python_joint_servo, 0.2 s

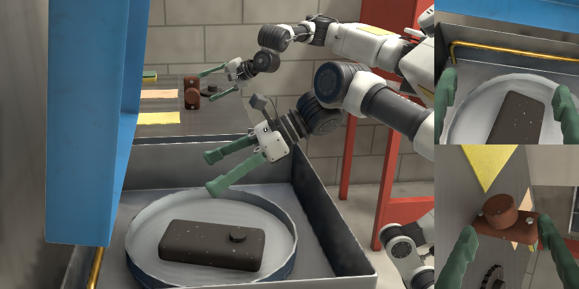R joints 146 56 -98 106 -76 -53 65, 784 -505 203, 77 -45 -45, 45 -12 89, 80. L joints 142 40 -84 105 -69 -42 144, 823 246 245, 86 -2 -50, -2 -100 0, 124. Torso joints 189. Camera 875 1054 671, -7 -91 -41, -100 8 -1
right.servo_j([2.545, 0.977, -1.717, 1.853, -1.318, -0.926, 1.142])
right.gripper.move(0.080)
left.servo_j([2.473, 0.703, -1.471, 1.835, -1.198, -0.727, 2.508])
left.gripper.move(0.124)
torso.move(0.189)

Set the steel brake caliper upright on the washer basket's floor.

right.servo_j([2.529, 1.005, -1.728, 1.887, -1.228, -0.957, 1.003])
left.servo_j([2.475, 0.704, -1.469, 1.836, -1.198, -0.726, 2.508])
